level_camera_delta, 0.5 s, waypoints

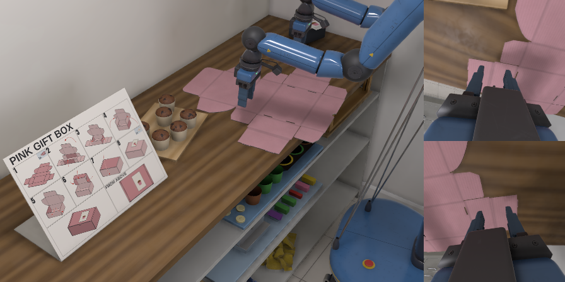R 337 994 1965, -7 100 3, 43 0 90, 50. L 116 989 1584, -7 100 3, 43 0 90, 46. Base. Camera 1105, 0 59 81, 100 0 0

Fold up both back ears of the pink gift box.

R439552517501500502451 L463561517500500501455 B500501500
